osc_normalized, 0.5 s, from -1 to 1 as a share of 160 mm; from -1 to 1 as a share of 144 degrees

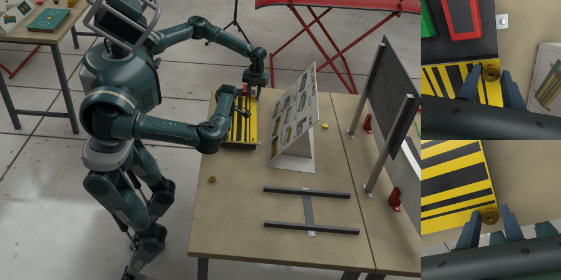R 401 81 70, 0 1 -100, -3 -100 -1, 32. L 518 382 72, 1 0 -100, 95 -32 1, 32. Base. Camera 419 -1129 1092, -5 75 -66, 100 9 3

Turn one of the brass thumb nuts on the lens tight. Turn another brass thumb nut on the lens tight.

[-0.003, 0.010, 0.001, 0.005, -0.002, 0.437, 0.43, 0.009, 0.003, 0.003, -0.004, 0.004, 0.440, 0.42, 0.000, 0.000, 0.000]
